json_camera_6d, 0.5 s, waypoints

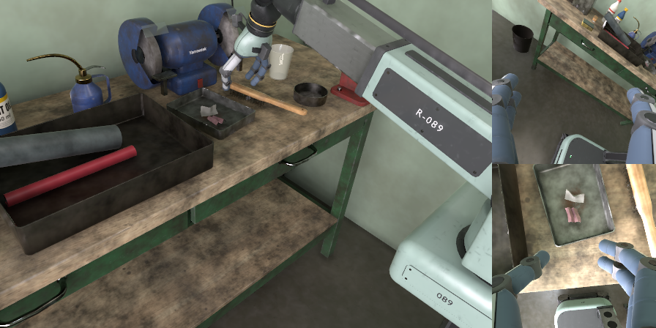R -14 -196 977, -28 58 76, 77 -34 54, 59, tips 0 -39 145, 12 38 146, -12 37 147. L 110 341 124, -69 1 73, 44 -79 42, 126, tips 0 75 145, 12 -74 147, -12 -74 147. Camera 581, 7 -80 -59
{"right": {"position": [-0.014, -0.196, 0.977], "rotation": [-0.576, -0.737, 0.353, 0.767, -0.339, 0.545], "gripper": 0.059, "thumb": [0.000, -0.039, 0.145], "index": [0.012, 0.038, 0.146], "middle": [-0.012, 0.037, 0.147]}, "left": {"position": [0.110, 0.341, 0.124], "rotation": [-0.581, -0.607, -0.542, 0.439, -0.795, 0.419], "gripper": 0.126, "thumb": [0.000, 0.075, 0.145], "index": [0.012, -0.074, 0.147], "middle": [-0.012, -0.074, 0.147]}}

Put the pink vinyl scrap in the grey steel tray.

{"done": true}
